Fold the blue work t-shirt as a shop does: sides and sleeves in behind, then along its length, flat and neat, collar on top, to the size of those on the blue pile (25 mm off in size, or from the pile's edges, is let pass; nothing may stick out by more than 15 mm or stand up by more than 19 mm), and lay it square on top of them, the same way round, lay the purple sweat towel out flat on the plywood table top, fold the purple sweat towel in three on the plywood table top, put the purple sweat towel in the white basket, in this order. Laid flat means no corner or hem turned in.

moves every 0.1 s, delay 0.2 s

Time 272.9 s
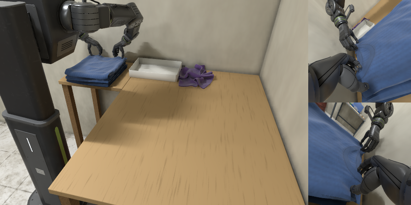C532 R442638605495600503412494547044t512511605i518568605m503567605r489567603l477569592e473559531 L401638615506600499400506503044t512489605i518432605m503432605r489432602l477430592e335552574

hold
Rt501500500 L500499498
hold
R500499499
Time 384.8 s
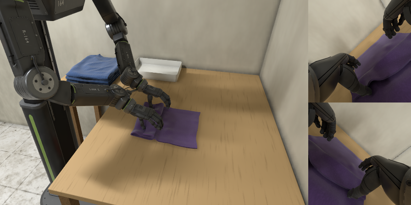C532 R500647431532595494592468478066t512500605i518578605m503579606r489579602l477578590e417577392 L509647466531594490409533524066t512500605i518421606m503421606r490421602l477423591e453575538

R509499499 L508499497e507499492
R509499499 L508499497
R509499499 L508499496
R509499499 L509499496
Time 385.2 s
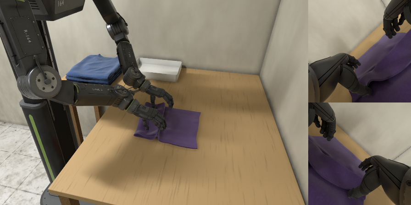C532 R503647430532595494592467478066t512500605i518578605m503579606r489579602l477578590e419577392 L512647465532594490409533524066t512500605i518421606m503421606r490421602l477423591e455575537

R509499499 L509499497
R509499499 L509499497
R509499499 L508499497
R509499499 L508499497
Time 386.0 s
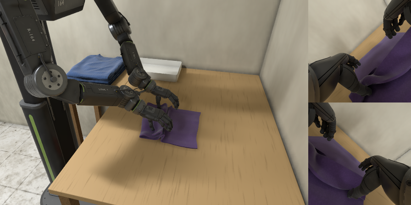C532 R509647429532595494592468478066t512500605i518578605m503579606r489579602l477578590e423576394 L518647463532594490409533524066t512500605i518421606m503421606r490421602l477423591e458574533

R509499500 L508500497501498501500
R509499499 L508499497
R509499499 L508499497
R508500499 L508499496
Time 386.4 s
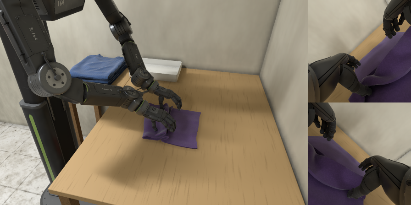C532 R513647428532595494592468478066t512500605i518578605m503579606r489579602l477578590e426575394 L521647463531595491408532524066t512500605i518421606m503421606r490421602l477423591e460574532

R507500499498501501500 L507499497
hold
hold
R500499501499502500500
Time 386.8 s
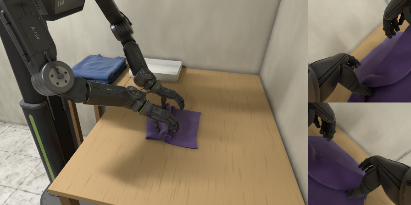C532 R515647427531595494592469478066t513500605i518578605m503579606r489579602l477578590e428575395 L524647462530595491408532524066t512500605i518421606m503421606r490421602l477423591e461573530

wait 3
L499500499
R499500502498500500500 L498500499502500500500
R499500503498498500500 L498500499502502500500
R498500503498496500500 L498500499502504500500
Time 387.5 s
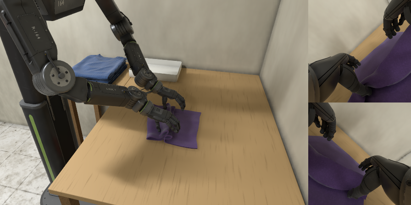C532 R516647427531595494593469478066t513500605i518578605m503579606r489579602l477578590e428575395 L525647462530595491408532524066t512500605i518421606m503421606r490421602l477423591e461573529

R498500502498496500500 L498501499502505500500
R498500502499495500500 L498501499501505500500
R498500502499494500500 L498501499501506500500
R498500501499494500500 L498500499501506500500
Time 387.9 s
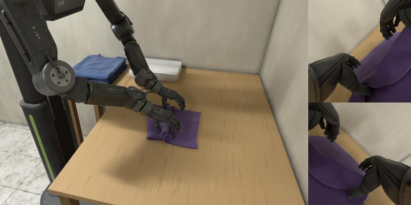C532 R516647427531595494593469482066t512500605i518578605m503579606r489579602l477578590e428574395 L524647461530595491409531528066t512500605i518421606m503421606r490421602l477423591e462573530

R498500501499494500500t500500499 L498500500501506501500
L498500500
L499500500500502500500
hold
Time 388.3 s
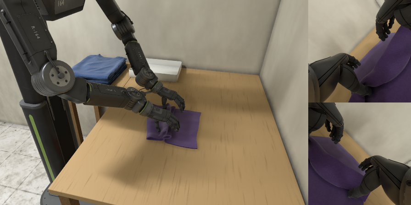C532 R516647428531595495594469489066t513500605i518578605m504579606r489579602l477578590e428574393 L524648461529595490411530535066t512500605i518421606m503421606r490421602l477423591e463572531

hold
Lt501501499
hold
R499500500
hold
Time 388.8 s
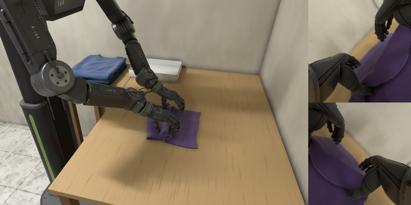C532 R516647428531595495595469491066t513500604i518578605m504579606r489579602l477579590e428574393 L524648461529595490412530536066t512500605i518421606m503421606r490421602l477423591e463572531

R499501500t500500501
L499500500
hold
hold
hold
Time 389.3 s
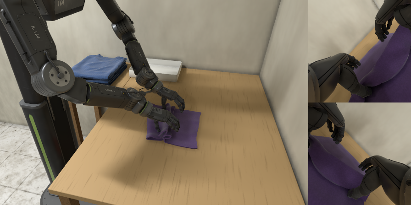C532 R516648428531595496595469491065t513500605i518578605m503579606r489579602l477579590e428574393 L524648461529595490412530536067t513500604i518421606m503421606r490421602l477423591e463572531

R498500501t499499500 L498500500t500501501
R496500501 L497500500
R494500501 L496500501
R492501501t500498499 L495500501
R491501502 L494501502
R490502502t500497499 L494501502
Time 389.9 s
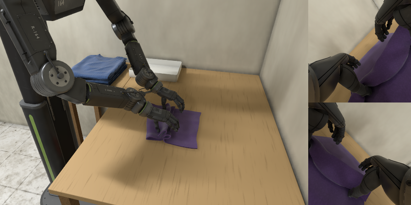C532 R515648428531595495595469491065t512501605i518578605m503579606r489579602l477579590e428574393 L523648461529595490412530536066t512500605i518421606m503421606r490421602l477422591e463572531

R490502503 L493501502
R490502502 L493501502t500502499
R490502502t501496499 L493502501
R490502502500500500500 L493502501
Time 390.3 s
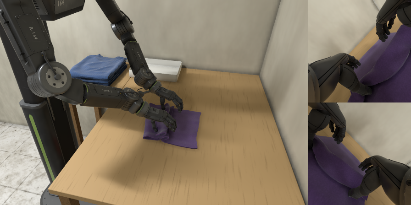C532 R512648429531595496595469491064t512502604i518578605m503579606r489579602l477579590e426575393 L522648461529595490412530536065t513499605i518421606m503421606r490421602l477422591e462573532

R490502502t502495500 L493501501t501504499
R490502502t502494500 L494501502
R491503502t502493500 L494501502t501506500
R492503502 L495502501t501506500
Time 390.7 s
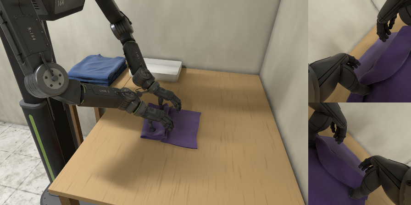C532 R509649430531595496595469491063t512502604i518578605m503579606r489579602l477579590e424575392 L520648462529595490412530536063t512497604i518421606m503421606r490421602l477422590e461573533

R493503501t502492499 L495501501t501506500
R494503501t502491499 Lt501507499
Rt502490499
Rt502489499 Lt501507499
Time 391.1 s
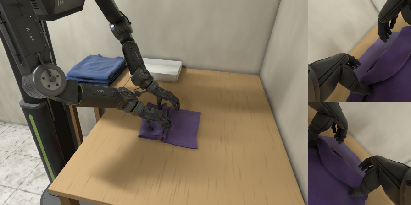C532 R507649431530595496595469491062t512504605i518578605m504579606r489579602l477579590e422575392 L518648462528595490412530536064t512498605i518421606m503421606r490421602l477421590e460573533

Rt502488499 Lt501507499
Rt502488498
Lt501507499
Rt503488498
R497503500 L498502500
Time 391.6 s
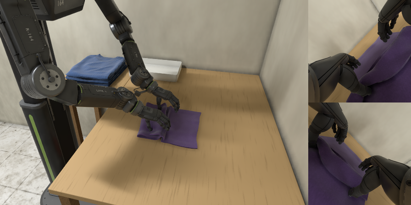C532 R506648431530595496595469491064t512502605i518578605m504579606r489579602l477579590e422576392 L518648462528595490412530536066t513499605i518421606m503421606r490421602l477421590e460573534

R495503500t502488498 L497502500
R493503501 L496502501
R492503501 L494502501
R492503501 L494502502
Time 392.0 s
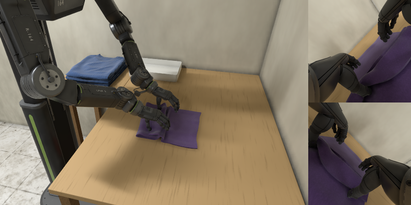C532 R506648431530595496595470491066t513500605i518578605m503579606r489579602l477579590e422576391 L518648462528595490412530536066t512500605i518421606m503421606r490421602l477421590e460573534

R491503501 L493501502
R490503502 L493501502
R489503502 L492502502
R488503502t502492497 L491502502
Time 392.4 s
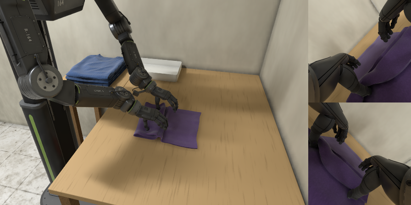C532 R504648431530595496595470491067t513499605i518578605m504579606r489579602l477579590e420576391 L516648463528595490412530536066t512500605i518421606m503421606r490421602l477421590e459573535

R487503502 L490502502
R487503502t502493498 L490502502
R487502503t502494499 L490502502
R487502503t501496499 L490501502
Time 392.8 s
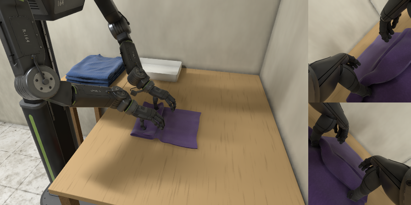C532 R500649432530595496595470491068t513498603i518578605m503579606r489579602l477579590e418576390 L514648463528595490412530536067t512500604i518421606m503421606r490421602l477421590e458574536

R487502503t501495499 L490501502
R488502502 L490502502
R488502502 L491502503
R488502502t501494499 L491502503
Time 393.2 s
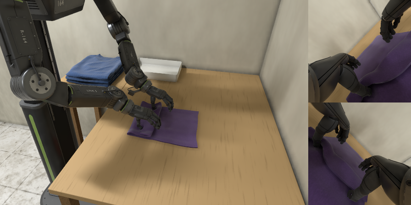C532 R496649433530595496595469491067t513499603i518578605m503579606r489579602l477579590e415577390 L511648464528595490412530536067t512501604i518421606m503421606r490421602l477421590e456574537

R489502502t500493499 L492501502
R490502502 L492502502
R491502502 L493502502
R492502501 L494502502t502505499
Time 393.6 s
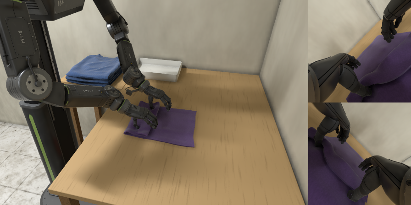C532 R493649434530595496595469491067t513499603i518578605m503579606r489579602l477579590e413577390 L509648464528595490412530536067t512501604i518421606m503421606r490421602l477421590e455574538

R493502501e499500498 L494502501
R494502501 Lt501505499
Lt501505499
Rt500493498 L498501500
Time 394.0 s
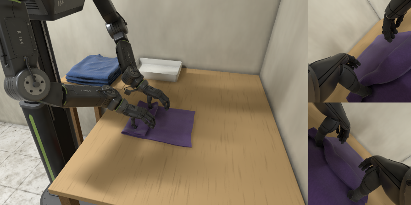C532 R491649434530595496595469491067t513499603i518578605m504579606r489579602l477579590e411577389 L507648465528595490412530536067t513500604i518421606m503421606r490421602l477421590e454574539

hold
hold
Rt500493499 Lt501504500
R498499500 L498499500
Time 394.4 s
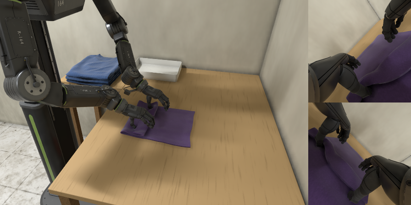C532 R490649435530595496595469491068t512498602i518578605m504579606r489579602l477579590e411577389 L507648465528595490412530536067t513500604i518421606m503421606r490421602l477421590e454575540

R497497500 L498498500499500499500
R496496500501500499500 L497496501498500499500t501503499
R496494500t500502501i500498500m500498499r500498500l499499500 L496495501t500498500i500501500m500502500r500502500l500501500
R495493499t500508503i500496501m500499500r500494500l500496501 L493493502t500496501m500501500r500505500l500503501
R494492500t501516503i500493501m500498500l500496501 L490493503t499489501i500505500m500503499r500506500l500503501e499497508
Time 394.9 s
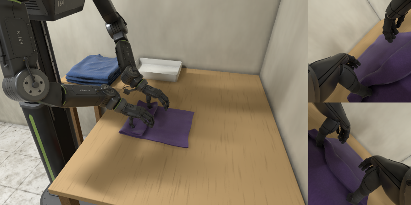C532 R490648435531595496595469490073t512493602i518578605m503579606r489579602l477579590e411577388 L506648465529595489412531536068t513502604i518421606m503421606r490421602l477421590e453575540

R493493500500501500500t500508501i500497500m500497500r500498500l499500500 L487493505500499500500t499496500i500503500m500504500r500503500l499500500
R492493500t500505501m500499500r500497500l499500500 L485493505t499497500i500504500m500505500r500503500l499500500
R492494500500502500500t500509500i500495500m500495500r500496500l499499499 L485493506t500501500i500499500m500501500l499500500
R492494499t500503500i500496500l500499499 L486494505500499501500t500495500i500503500m500501500r500504500l500502500
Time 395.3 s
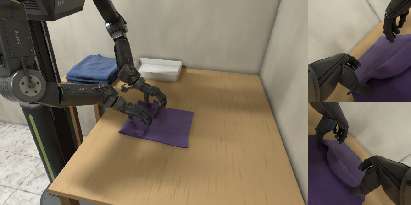C532 R488645435531595496595469490056t513506605i518573606m504576605r489574602l478572592e409576387 L503645466529595489412531535057t513494605i518425606m503425605r490426602l477426592e453574543

R492495500500501501500m500495500l499500499 L488494504500498501500t500499500i500501500m500502500r499502500l500499499
R492496500501501502500t500502500i500497500m500495500r500497500l499502499 L489495504500498502500t500497500i500503500m500505500r499505500l500501499
R492496501501501503500m500495500l499502498 L490496504501498502500t500497500i500504500m500505500l499499499
R493497500501502503500t500504500i500497500m500499500r500495500l499498498 L491496504501499503500i500506500m500505500r500505500l499499499
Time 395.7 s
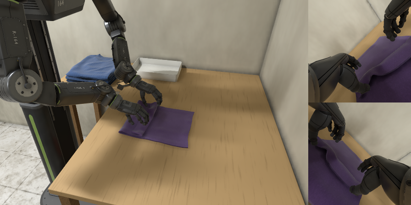C532 R486644435530595496595470488048t513509605i518569605m504571605r489570602l478568593e407576386 L499643468528595489411530534053t513492605i518427606m503427605r490429602l478430593e451574546

R493497501500502503500t500501500m500498500r500498500l500504499 L491496503501499503500t500497500i500504500m500505500r500504500l499498498
R493498500t500504500i500495500m500495500r500495500l500500499 L491496503501499503500t500497500i500504500m500505500r500505500l499500498
R492498500500501503500t500504500l500497500 L491498503t500496500i500505500m500505500l499497499
R493499500500501503500t500505500i500495500m500495500r500495500 L491499503501499502500t500496500m500505500r500505500l500493499
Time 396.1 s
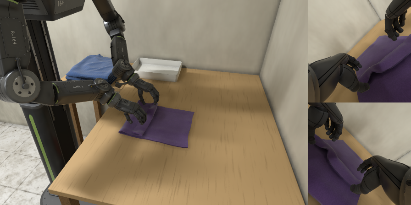C532 R483643435527596496595473486042t513512605i518566605m504568606r489566602l477571592e406576385 L496642469525596490409527533044t513489605i518432606m503433605r489435602l477431593e450573548

R494500501501501503500t500505500i500496500m500495500 L492500503501499503500t500495500i500506500m500505500
R494501501501501503500t500505499m500498499r500495500l500494500 L493501503501498503500t500495500i500506500m500505500r500504500
R495501501501502503500t500502500i500498500m500498500r500498500l500500499 L494501503501498504500t500495500i500506500m500504500
R495501500500502504500t500505500i500495500m500495500r500496500l500497500 L494501503501498504500t500495500i500506500m500505500r500504500
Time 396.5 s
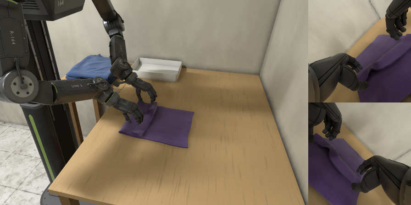C532 R481643435524597496596476485030t513518605i518560605m504561606r489561602l477566592e405576385 L493642470523597492408524532033t513485605i517438606m503440605r489440602l477425592e449573549

R495502500500502504500l500496500 L494501502501499504500t500495500
R495502500500501504500t500505500i500495500m500495500r500495500l500495500 L494502502501499504500t500494500i500505500m500504500r500505500
R495502500501501504500t500502500i500498500m500499500l500494500 L494503502501499504500t500495500m500503500
R495502500501501504500t500508498i500495499m500498499r500496500l500494500 L494503502502499504500t500495498i500504499m500502499r500503500
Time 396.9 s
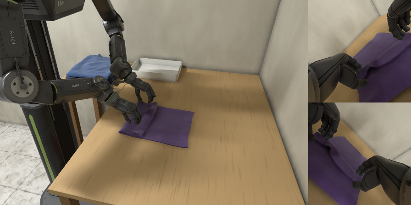C532 R480643435519598496597480483021t513523605i518555606m504556605r489556602l477561592e405576385 L491642471518598493407519530022t513479605i517445606m503445605r489444602l477425592e448573549

R496502500501501504500t500501500i500499500m500499500l500496500 L495503502502499503500t500498500i500502500m500502500l500502500
R497503500t500507498i500495499m500497499l500497500 L496502501501499502500t500495499i500503499m500502500l500508500
R498503501t500499500i500500501m500499500 L498503501t501489497i500506498m500503499l500513500e504499499
R498503501500500501500t500503500i500498500 L499503501500500501500t499500500i500499500m500501500l500501500e504499499
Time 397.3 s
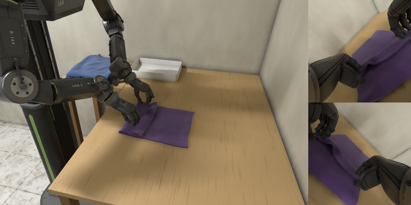C532 R478644435515599497597485482013t513527604i518552605m504555605r489552602l477555592e405576385 L490644472514599495406515530013t513474604i517448605m503448605r489447602l477426592e448573549

R498503500t501509497i500495498m500498499 L499504501500500501500t500503501m500499500l499512500
R499504500500500501500t500499500i500500499m499500500 L499505500i500496501l500510500
R499505500t499496501i500502500m500499500 L498505500500500501500l501512499
R499505500m500499501 L499506500t500501500
